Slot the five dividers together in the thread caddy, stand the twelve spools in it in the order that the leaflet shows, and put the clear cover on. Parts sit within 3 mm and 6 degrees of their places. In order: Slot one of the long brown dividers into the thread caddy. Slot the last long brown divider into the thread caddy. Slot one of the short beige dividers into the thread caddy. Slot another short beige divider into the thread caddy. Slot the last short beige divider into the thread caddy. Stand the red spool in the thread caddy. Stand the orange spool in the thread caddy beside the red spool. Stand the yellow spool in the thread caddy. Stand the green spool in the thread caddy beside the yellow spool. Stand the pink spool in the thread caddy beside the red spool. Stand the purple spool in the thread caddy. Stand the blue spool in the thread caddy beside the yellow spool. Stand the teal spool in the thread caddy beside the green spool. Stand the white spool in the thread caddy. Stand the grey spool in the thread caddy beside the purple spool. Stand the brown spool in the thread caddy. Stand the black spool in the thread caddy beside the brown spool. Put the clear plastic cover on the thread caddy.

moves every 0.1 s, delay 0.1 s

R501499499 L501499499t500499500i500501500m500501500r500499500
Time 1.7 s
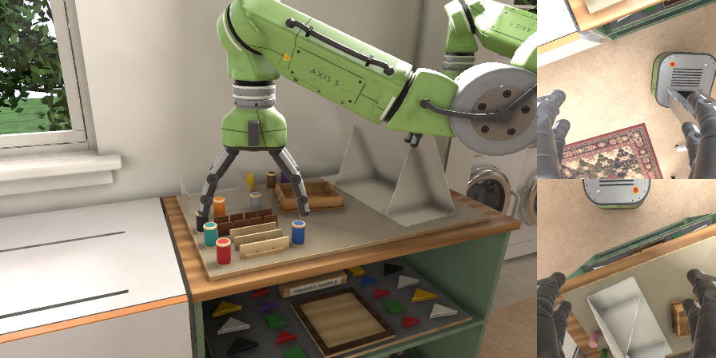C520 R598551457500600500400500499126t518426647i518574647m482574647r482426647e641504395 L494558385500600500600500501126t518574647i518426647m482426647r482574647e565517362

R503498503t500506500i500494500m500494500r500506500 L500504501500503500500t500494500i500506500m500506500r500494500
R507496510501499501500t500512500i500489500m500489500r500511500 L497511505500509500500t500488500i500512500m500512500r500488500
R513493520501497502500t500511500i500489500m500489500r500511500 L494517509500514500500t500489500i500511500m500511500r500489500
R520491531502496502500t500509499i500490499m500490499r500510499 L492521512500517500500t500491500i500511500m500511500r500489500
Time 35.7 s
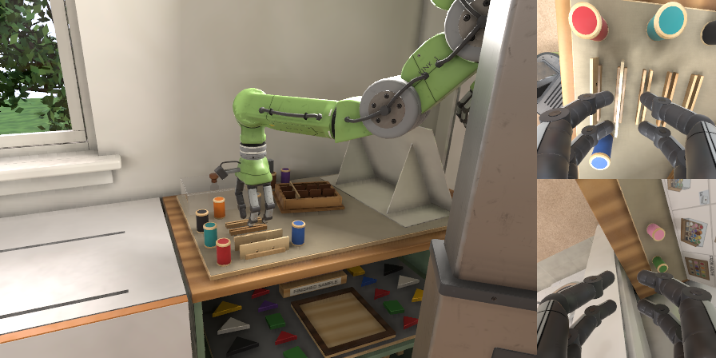C520 R658559543487596526401486501023t518480647i518520647m482520647r482480647e657499450 L491598455501600500459500591028t518522647i518478647m482478646r482522646e553525411

hold
L500500499
hold
Le497493502
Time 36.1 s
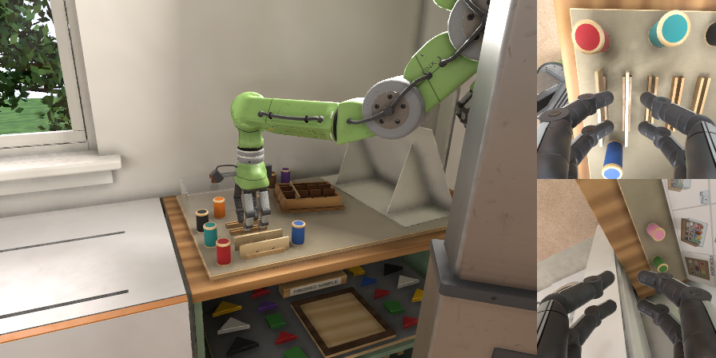C520 R658559543487596526401486501023t518480647i518520647m482520647r482480647e657499450 L490600452500600500464500593028t518522647i518478647m482478646r482522646e554525410

Le497492502
hold
hold
L501505499t500495500i500505500m500504501r500496501
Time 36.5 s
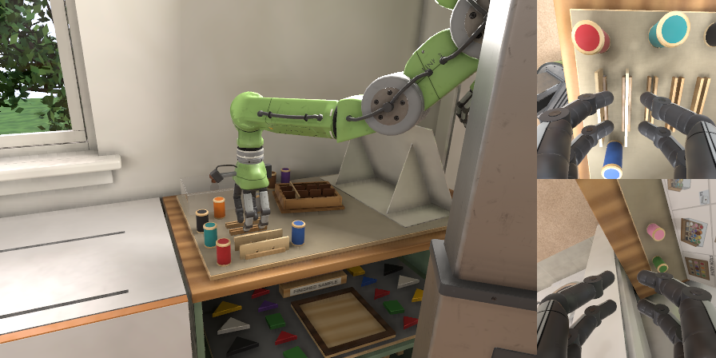C520 R658559543487596526401486501023t518480647i518520647m482520647r482480647e657499450 L490600452500600500464500593028t518522647i518478647m482478646r482522646e553524410

L501511499
L501516499t500494500i500506500m500505500r500496500
L500516500500500500500t500495500i500506500m500506500r500494500
L500515499t500495500i500506500m500506500r500494500
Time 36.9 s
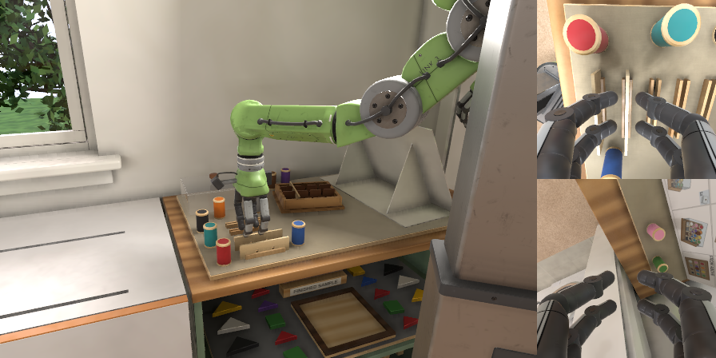C520 R658559543487596526401486501023t518480647i518520647m482520647r482480647e657499450 L490605453500600500464500593016t518516647i518483647m482482647r482518647e553525411

L500512499t500495500i500506500m500506500r500495500
L501507499t500495500i500506500m500506500r500494500
Lt500495500i500506500m500506500r500494500
L500500499t500495500i500506500m500506500r500494500
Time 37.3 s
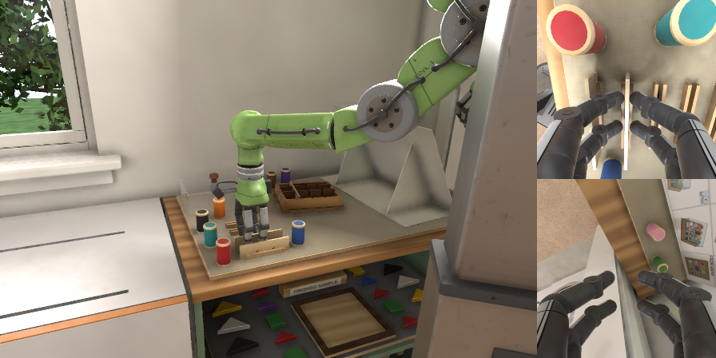C520 R658559543487596526401486501023t518480647i518520647m482520647r482480647e657499450 L490609453500600500464500593003t519509647i518490647m482489647r482511647e552527411

Lt500500499i500501499m500506499r500494499
Lt500492496i500513494m500512494r500488495
Lt500483491i500525486m500523487r500477487
Lt500477487i500532479m500531479r500469479
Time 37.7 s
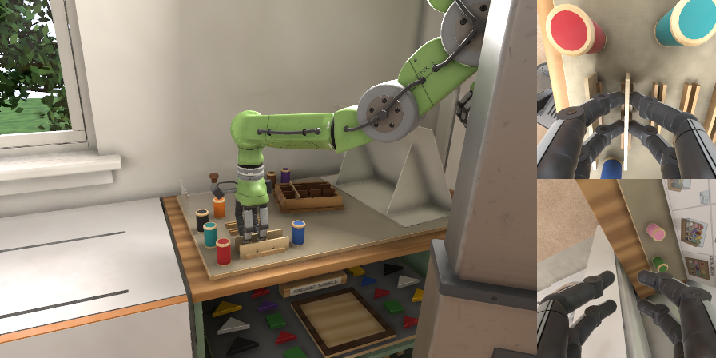C520 R658559543487596526401486501023t518480647i518520647m482520647r482480647e657499450 L490609453500600500464500593000t519508646i518493647m482493647r482508647e552527411

L500497499i500531480m500530480r500470480
L501490499500499500500m500530481r500470481
L502481501500498500500
L505473511500493499500
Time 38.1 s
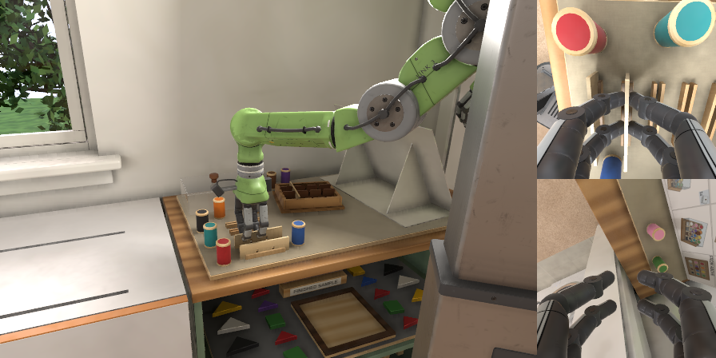C520 R658559543487596526401486501023t518480647i518520647m482520647r482480647e657499450 L490607453500600500463500593000t519507646i518493646m482493646r482507646e552526411

L509470520499486499500
L510472527499482499500
L512477529499480499500
L513481531499480499500
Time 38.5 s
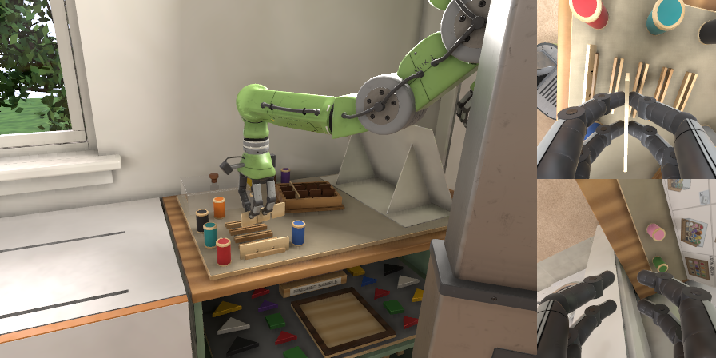C520 R658559543487596526401486501023t518480647i518520647m482520647r482480647e657499450 L494595462501600499445501583000t519507646i518493646m482493646r482507646e552524412

L515486531500481499500
Re500500501 L516491532500481499500e491497513
L518496533500480499500
L520498534500480499500
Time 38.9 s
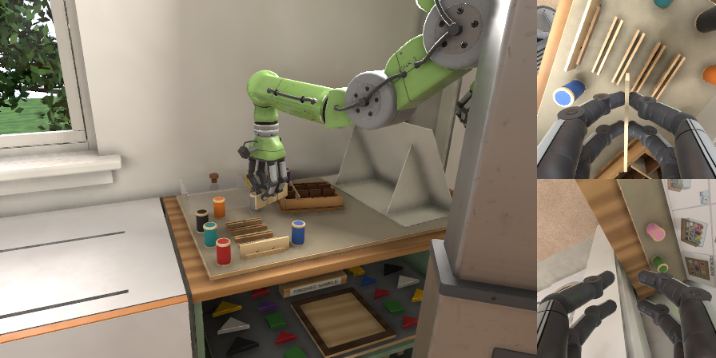C520 R658559543487596526401486501023t518480647i518520647m482520647r482480647e657499450 L500590476502600498423503564000t519507646i518493646m482494646r482507646e548523416

L522500534500480499500
L523501533501480499500
L524501533501480500500
L525501531501481501500
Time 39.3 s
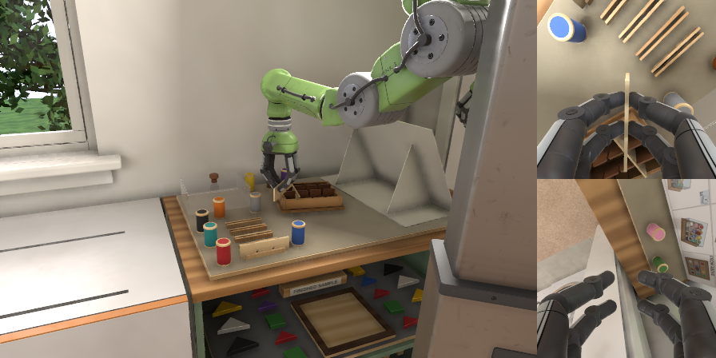C520 R658559543487596526401486501023t518480647i518520647m482520647r482480647e657499450 L509591491503600498408503539000t519507646i518493646m482494646r482507646e546524423

L526501530501481501500
L526502529501480501500
L526502529501480501500
L526502529501480501500
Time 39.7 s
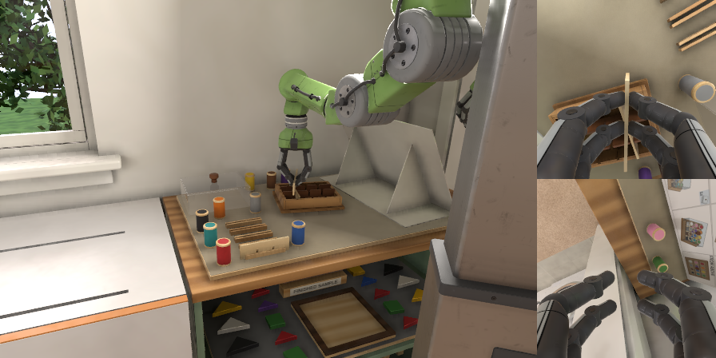C520 R658559543487596526401486501023t518480647i518520647m482520647r482480647e657499450 L520592504501600499401501511000t519507646i518493646m482494646r482507646e546526431

L525503527501481501500
L521506521501485500500
L515507514501489500500
L508504507
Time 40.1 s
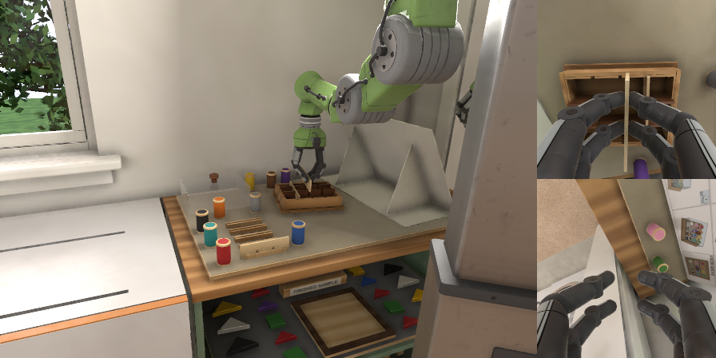C520 R658559544487596526401486501023t518480647i518520647m482520647r482480647e657499450 L530595515500600499401500487000t519507646i518493646m482494646r482507646e547526439

hold
hold
hold
hold
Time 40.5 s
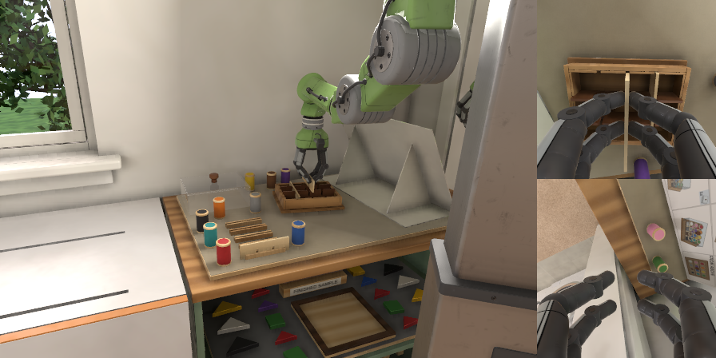C520 R658559543487596526401486501023t518480647i518520647m482520647r482480647e657499450 L531595516500600500401500484000t519507646i518493646m482494646r482507646e547527440

L500502500497500499500
L499504501493500498500
L499504501494500498500
L500503500497500499500
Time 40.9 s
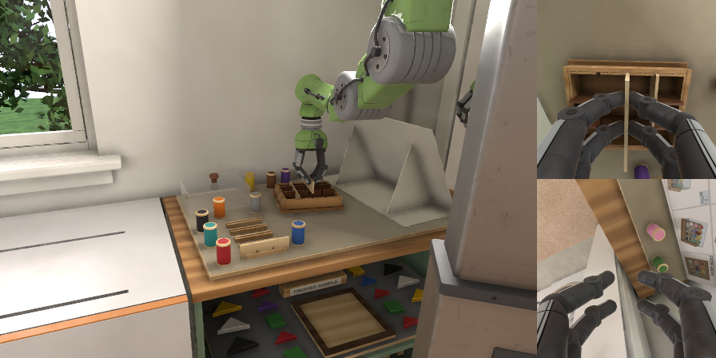C520 R658559543487596526401486501023t518480647i518520647m482520647r482480647e657499450 L531597516502600494401501484000t519507646i518493646m482494646r482507646e547526444

L500503498
L500502499
L501502498500500500500
L502501499
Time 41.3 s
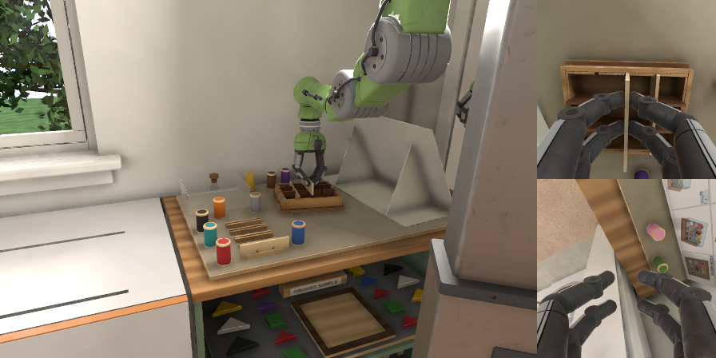C520 R658559543487596526401486501023t518480647i518520647m482520647r482480647e657499450 L531598516502600492401501484000t519507646i518493646m482493646r482507646e546525446

L501502501
L500503502
L499503501502500500500
L499502498503500500500
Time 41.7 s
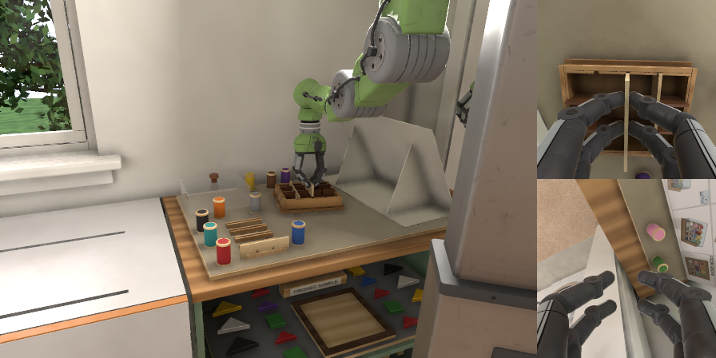C520 R658559543487596526401486501023t518480647i518520647m482520647r482480647e657499450 L531600517503600492401501484000t519507646i518493646m482494646r482507646e546525447

L501501498503500501500
L502500498503500501500
L502501497503500501500
L500501496504500500500
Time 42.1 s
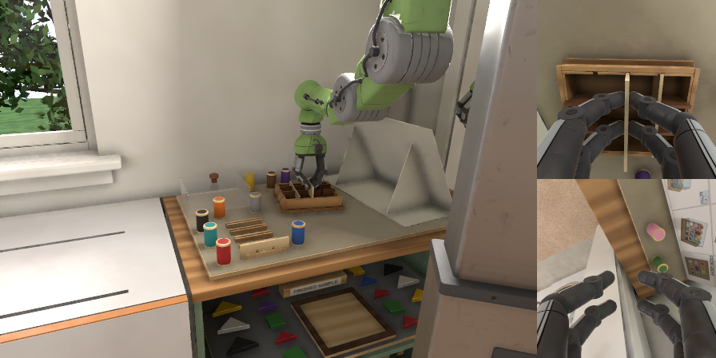C520 R658559543487596526401486501023t518480647i518520647m482520647r482480647e657499450 L531601517502600496401501484000t519507646i518493646m482493646r482507646e546527444

L500501497
hold
L501499498
hold
L501500498
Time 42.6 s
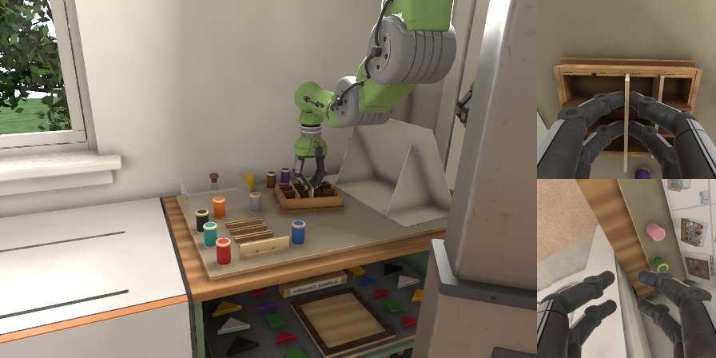C520 R658559543487596526401486501023t518480647i518520647m482520647r482480647e657499450 L531601516502600499401502484000t519507646i518493646m482493646r482507646e547528442

L501503498
L501507498
L501510498
L500510498
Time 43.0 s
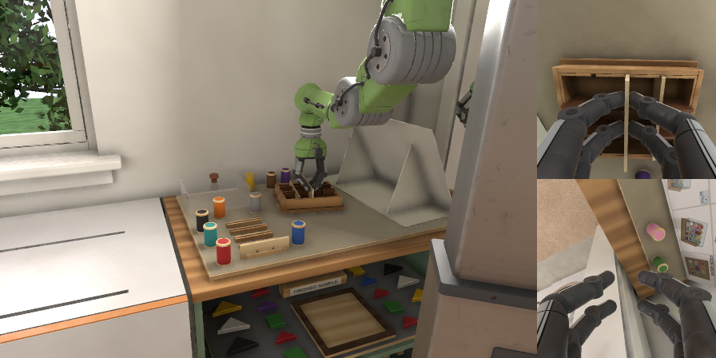C520 R658559543487596526401486501023t518480647i518520647m482520647r482480647e657499450 L531603516502600499401502484000t519507646i518493646m482493646r482507646e547528442

L500508498
L501506498
L501503498
hold
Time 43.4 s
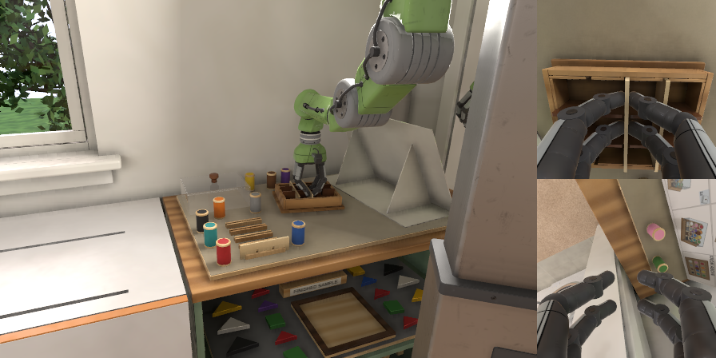C520 R658559544487596526401486501023t518480647i518520647m482520647r482480647e657499450 L531607516502600499401502484000t518507646i518493646m482493646r482507646e547529442

hold
Lt500489495i500517492m500516492r500484492
Lt500501500i500501500m500501500r500499500
L500499498i500499500m500499500r500501500
L500498498t500501500i500499500m500499500r500501500
L501496499t500501499i500499499m500499499r500501499
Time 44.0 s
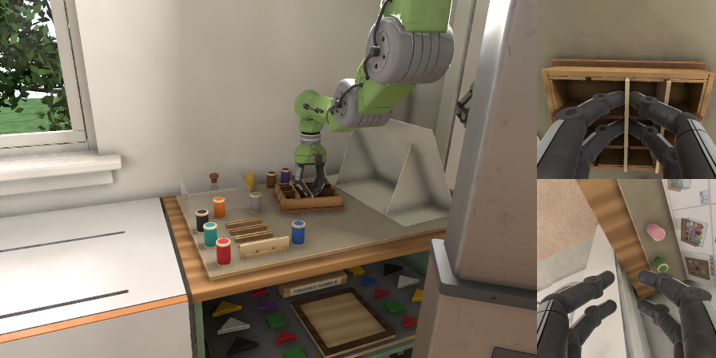C520 R658559543487596526401486501023t518480647i518520647m482520647r482480647e657499450 L531607516502600499401502484001t518509646i518491647m482492647r482509647e547529442

L501492499t500502499i500498499m500498499r500502499
L500486499t500509500i500491500m500490500r500509500
L499483497500501500500t500513500i500487500m500487500r500512500
L492483488500507500500t500509500i500490500
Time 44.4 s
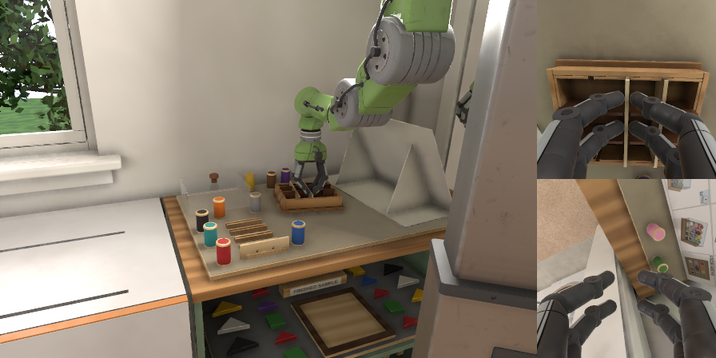C520 R658559543487596526401486501023t518480647i518520647m482520647r482480647e657499450 L531604516502600499401502484008t518512646i518488646m482488646r482512646e547529442

L484487477500513500500t500504500m500495500
L478492470500517499500
L476496467500519499500
L476498466500520499500
